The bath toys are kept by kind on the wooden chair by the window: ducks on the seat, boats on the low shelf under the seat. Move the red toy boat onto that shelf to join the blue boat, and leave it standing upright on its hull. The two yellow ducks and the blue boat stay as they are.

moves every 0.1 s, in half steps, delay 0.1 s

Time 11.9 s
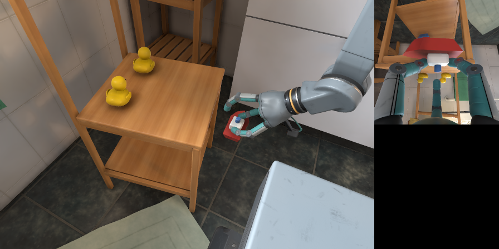C549 R543625361434569531432464436049t500473647i526518649m466520647e584506339

R501638504501504498500
R501638504
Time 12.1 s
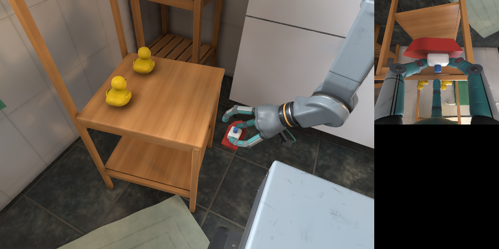C549 R543636361434569531432464437049t500473647i526518649m466520647e584517340

R499638504
R492636506
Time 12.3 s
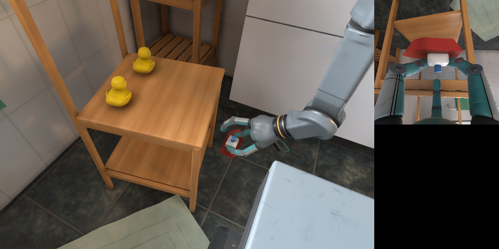C549 R543648362435569531431464437049t500473647i526518649m466520647e583529340

R481632509500502500500
R463624514
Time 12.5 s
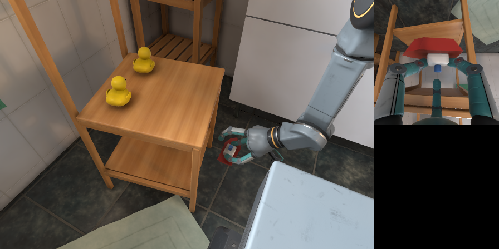C549 R542659363435569532431464437049t500473647i526518649m466520647e582540339

R446612520
R428590525
